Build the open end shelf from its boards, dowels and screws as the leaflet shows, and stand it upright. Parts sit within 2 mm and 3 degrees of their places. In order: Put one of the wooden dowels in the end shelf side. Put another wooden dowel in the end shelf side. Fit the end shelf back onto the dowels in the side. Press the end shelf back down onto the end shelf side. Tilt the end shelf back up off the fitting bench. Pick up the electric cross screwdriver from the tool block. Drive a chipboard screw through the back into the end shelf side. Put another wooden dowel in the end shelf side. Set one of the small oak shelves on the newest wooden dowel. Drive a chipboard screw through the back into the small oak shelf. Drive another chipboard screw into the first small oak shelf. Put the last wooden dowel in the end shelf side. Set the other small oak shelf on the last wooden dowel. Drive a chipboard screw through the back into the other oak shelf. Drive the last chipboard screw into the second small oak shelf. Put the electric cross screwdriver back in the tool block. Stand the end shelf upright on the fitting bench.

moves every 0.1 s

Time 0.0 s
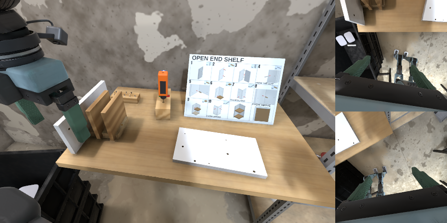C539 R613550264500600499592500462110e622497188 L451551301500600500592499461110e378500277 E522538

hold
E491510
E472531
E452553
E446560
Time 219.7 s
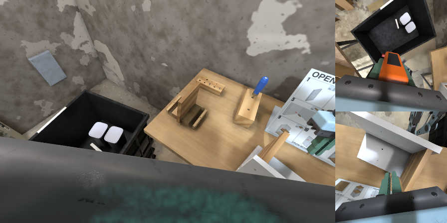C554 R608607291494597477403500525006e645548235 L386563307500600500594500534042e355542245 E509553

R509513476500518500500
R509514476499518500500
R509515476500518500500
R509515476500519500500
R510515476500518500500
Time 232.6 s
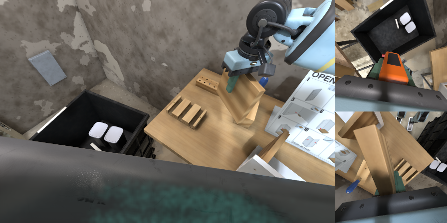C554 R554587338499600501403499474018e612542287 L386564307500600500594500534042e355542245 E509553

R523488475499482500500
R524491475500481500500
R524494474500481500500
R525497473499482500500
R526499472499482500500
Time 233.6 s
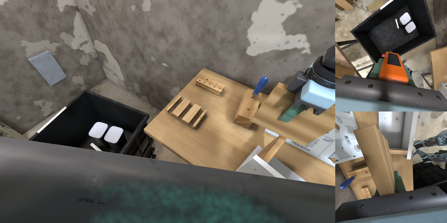C554 R582583307499600501446500416018e637541258 L386564307500600500594500534042e355542245 E509553

R526501472499482500500
R525503473499481500500
R523506475500481499500
R522510476500482499500
R522514476499482500500
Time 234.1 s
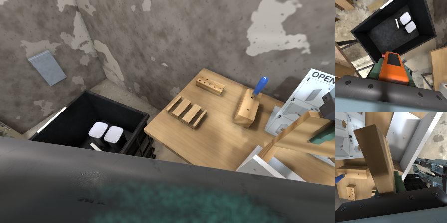C554 R594588293499600500478500402018e644543238 L386564307500600500594500534042e355542245 E509553

R521518477499481500500
R520521478500481500500
R520522479500482500500
R520523479500482500500
R519524479500481500500
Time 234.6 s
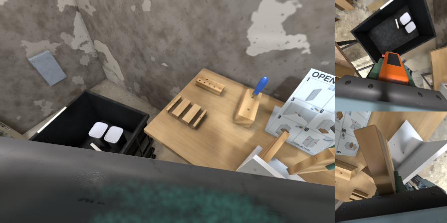C554 R605600282499600500513500401018e646544218 L386563307500600500594500534042e355542245 E509553

R519524479500481500500
R519523479500481500500
R519523479500482499500
R519524479500482499500
R519524479500481500500
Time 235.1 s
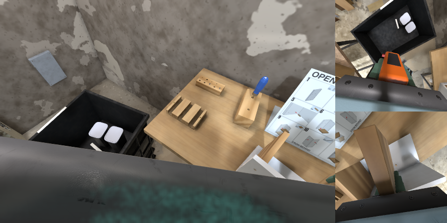C554 R615613270500600500547500412018e645541203 L386564307500600500594500534042e355542245 E509553

R519523479500481500500e494497479
R518522480500483500500e495497480
R511513488500489500500e497498488
R504503496
hold
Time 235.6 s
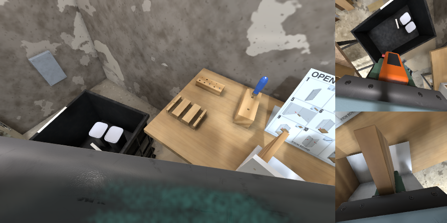C554 R621621264500600500564500423018e643540195 L386564307500600500594500534042e355542245 E509553

hold
hold
hold
R491505503
R482511507
R481512507
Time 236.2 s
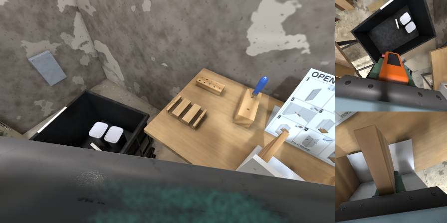C554 R617624266500600500564500423018e644541199 L386564307500600500594500534042e355542245 E509553

R485511505
R491509502
R496507499
hold
hold
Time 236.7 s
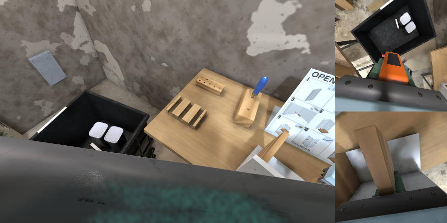C554 R613628267500600500564500423018e645543204 L386564307500600500594500534042e355542245 E509553

R500499500
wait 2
R500500500
R500502500
R500503500
R500504500
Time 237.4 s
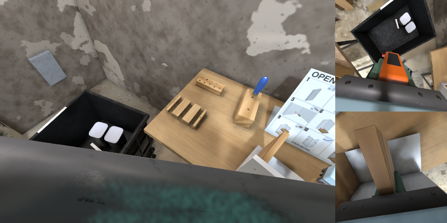C554 R613629267499600500564500423018e645543204 L386564307500600500594500534042e355542245 E509553

R500505499
R500505499
hold
hold
R499501500
R499503500
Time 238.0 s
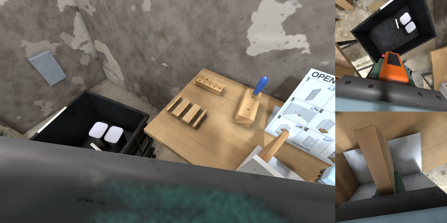C554 R613631267500600500564500423018e645543205 L386564307500600500594500534042e355542245 E509553

R499506500
R499508500
R499509500
R499510500
R499512500
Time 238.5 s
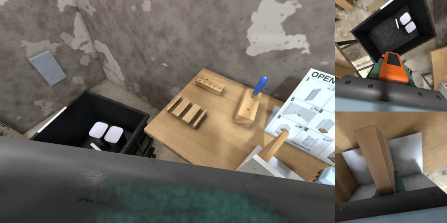C554 R613633267500600500564500423018e645544206 L386564307500600500594500534042e355542246 E509553

R499512500
R499512500
R499513500
R499513500
R499513500
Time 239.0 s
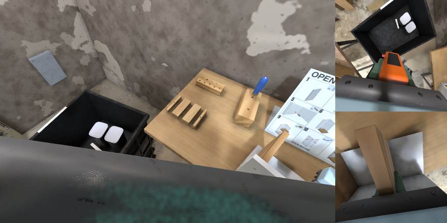C554 R614634267499600500564500423018e646544207 L386564308500600500594500534042e355542246 E509553

R499514500
hold
R499514500
hold
R499514500
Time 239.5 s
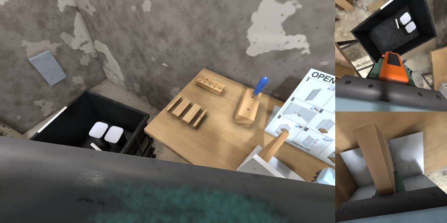C554 R614635267500600500564500423018e646544207 L386564308500600500594500534042e356542246 E509553

hold
R499515500
hold
hold
R500500501
R499502501500500500526
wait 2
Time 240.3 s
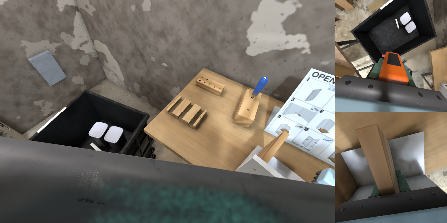C554 R613635267500600501564501423038e645544206 L386563307500600500594500534042e355542245 E509553

hold
R500499499
R500486499
R500470500
R500459500
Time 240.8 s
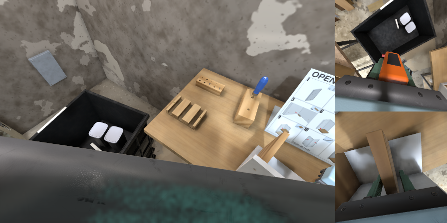C554 R613628267500600500564501423044e645543204 L386563307500600500594500534042e355542245 E509553

R500457501
R496457505
R489460511
R479467521
R471475530
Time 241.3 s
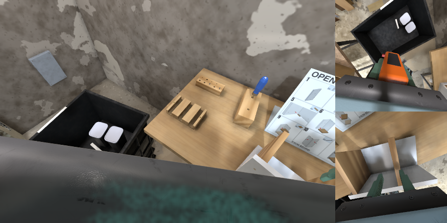C554 R608607272500600501564500423044e645541205 L386563307500600500594500534042e355542246 E509553

R466485536
R466493535
R478498522
hold
hold
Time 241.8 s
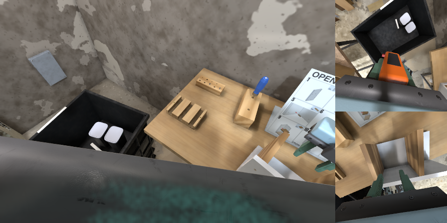C554 R595602285500600500564500423044e646547227 L386564307500600500594500534042e355542245 E509553

hold
hold
hold
R500501500
R501501500
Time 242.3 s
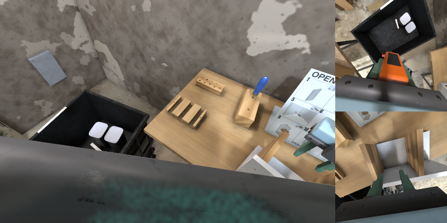C554 R595602285500600500564500423044e646547226 L386564307500600500594500534042e355542245 E509553

hold
hold
hold
B500500498
B501499490
B503498480
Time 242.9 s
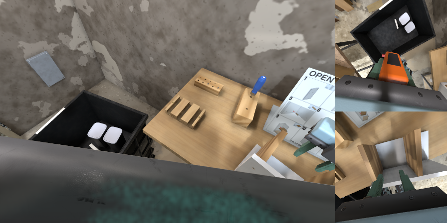C554 R596602285500600500564500423044e646547228 L386564307500600500594500534042e355542244 E509553

B504496469
B505495459
B506495450
B507494442
B508493435
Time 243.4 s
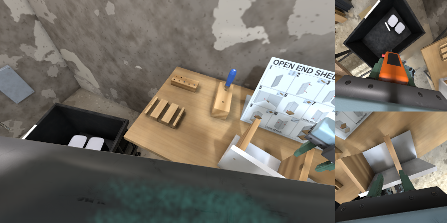C554 R596602285500600500564500423044e646547230 L386564307500600500594500534042e354542242 E509553

B509492429
B509491424
B509491422
B509491421
B509491421
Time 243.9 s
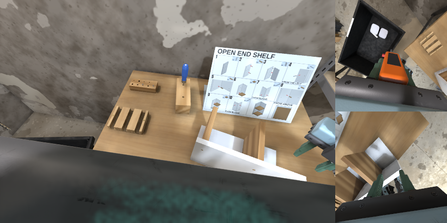C554 R596602285500600500564500423044e645547230 L386564307500600500594500534042e354542241 E509553

B509491422
B509492425
B509492429
B508493435
B507494443
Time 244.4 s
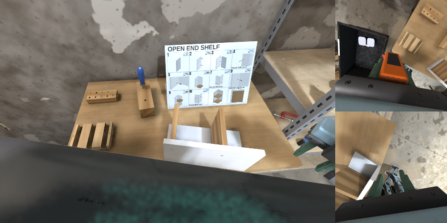C554 R596603285500600500564500423044e646547229 L386564307500600500594500534042e354542242 E509553

B506495451
B505495460
B504496470
B502498480
B501500491
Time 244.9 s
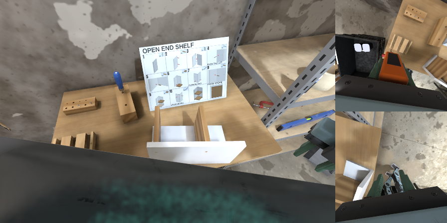C554 R596603285500600500564500423044e646547226 L386564307499600500594500534042e355542245 E509553

hold
hold
hold
hold
R494502504498505505504
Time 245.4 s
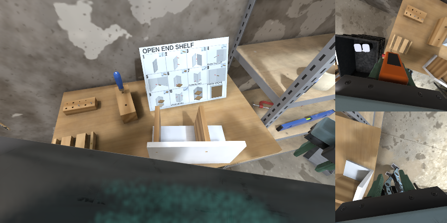C554 R595603285499600500563500423044e646547227 L386564307500600500594500534042e355542245 E509553

R487503508496509511500
R485504510496511513500
R485503509496511513500
R485503509495511513500
R485504509495511513500
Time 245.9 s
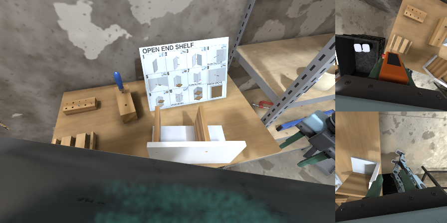C554 R587604290475597494545506411048e645548230 L386564307500600500594500534042e355542245 E509553

R485504510496511512500
R485503510496511512500
R485502510496511513500
R486502510496511513500
R486503510495511513500
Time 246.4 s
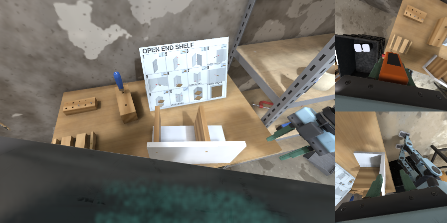C554 R579606296452587494524507403048e645551233 L386564307500600500594500534042e355542245 E509553

R485503511495511513500
R485502511496511513500
R486502511496511513500
R486502511496511512500
R487502510496510511500
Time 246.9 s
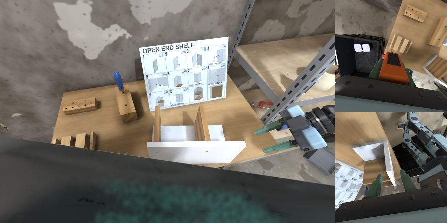C554 R571607302432573499503501400048e644554235 L386564307500600500594500534042e355542245 E509553

R492501506498506508500
hold
hold
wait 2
R500500499
R499499499
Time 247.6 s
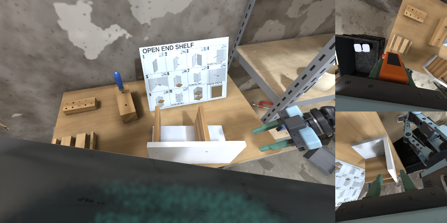C554 R570607303428570500500500400048e644556235 L386564307500600500594500534042e355542245 E509553

hold
hold
hold
R493507500499500507500
R487515499499500515500
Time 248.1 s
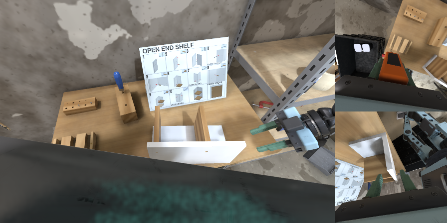C554 R568609303423564500500500400048e644556235 L386564307500600500594500534042e355542245 E509553

R485519499500500518500
R485517500500500518500e495517505
R485517500500500518500e494519507
R486517500500500518500
R486517499500500518500
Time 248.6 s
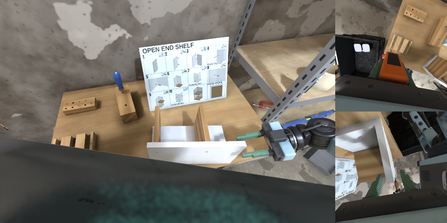C554 R560618302406535499500500400048e641567238 L386564307500600500594500534042e355542245 E509553

R486516500500500518500
R486517500500500518500
R486517500500500518500
R487519500500500516500
R487523499500500512500
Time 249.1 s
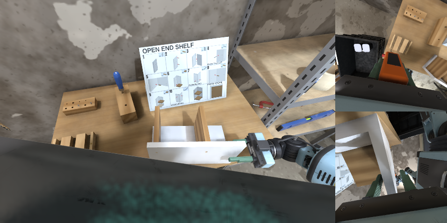C554 R553628303400504499501500400048e632584241 L386563307500600500594500534042e355542245 E509553

R487527499500500507500
R486529500500500503500
R487523500
R488514499
R489507499e495502504
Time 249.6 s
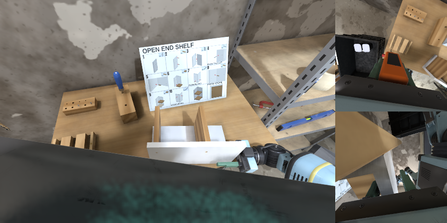C554 R546639302400500499501500400048e624594245 L386564307500600500594500534042e355542245 E509553

R491503500
R494500501
hold
hold
R501499500500500500460
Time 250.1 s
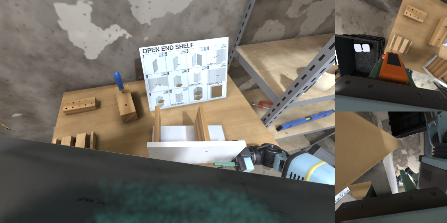C554 R544640303400500499501500400047e623594246 L386564308500600500594500534042e355542245 E509553

R500499500500500500460
R500500500500500500460
hold
hold
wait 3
R501494498499500500500 L501508520500501500500
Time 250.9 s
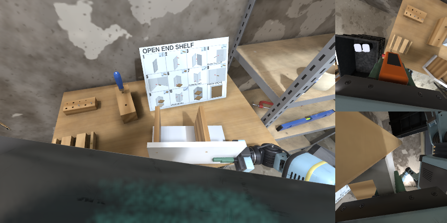C554 R544640303400500500500500400018e623594246 L386564308500600500594500534042e355542245 E509553

R501487498497500500500 L502518540500502500500
R500479500492499500500 L502522549500502500500
R500475501488499501500 L502521549500503500500
R501472499485500503500 L502522548
R501470498482500503500 L502522548501502500500
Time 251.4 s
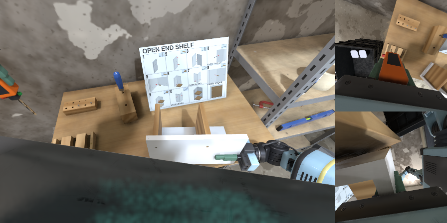C554 R544633303400503501499486401018e628588244 L387574329500600499595500530042e359540263 E509553

R500471499482499503500 L502521548501503500500
R499474500483499504500 L502522548
R499476501483499504500 L502522548501502501500e519501539
R500477503483499504500 L502522548501503501500e522501539
R500479503483499504500 L503521548501503500500e526503541
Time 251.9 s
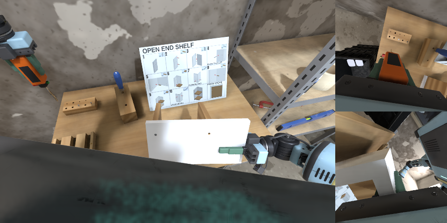C554 R544619304400503501498449414018e633581245 L388587358500600500597500526042e368542284 E509553

R500481503483500504500 L502522547500502500500e530505540
R500483504484500503500 L502521546500502500500e534505540
R500484505485500503500 L502519544501502500500e537505538
R500487505485499504500 L502513529501502500500
R500488506484499504500e498496509
